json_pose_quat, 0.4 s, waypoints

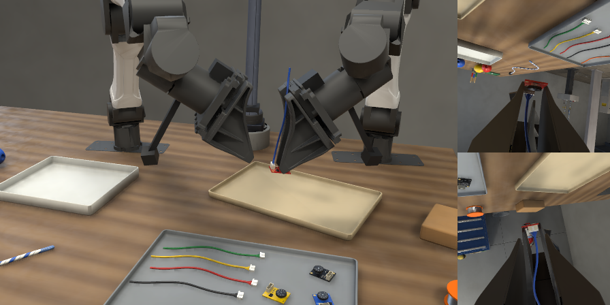R 426 26 993, -19 80 -56, -97 -22 2, 25. L 417 88 975, 17 -78 -60, 98 22 0, 21. Camera 1023 81 1229, -92 -12 -36, -13 99 0
{"right": {"position": [0.426, 0.026, 0.993], "rotation": [0.285, -0.688, 0.555, 0.371], "gripper": 0.025}, "left": {"position": [0.417, 0.088, 0.975], "rotation": [0.349, 0.558, 0.697, -0.283], "gripper": 0.021}}

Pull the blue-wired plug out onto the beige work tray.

{"right": {"position": [0.424, 0.036, 0.993]}, "left": {"position": [0.419, 0.086, 0.977], "rotation": [0.357, 0.560, 0.691, -0.286], "gripper": 0.011}}
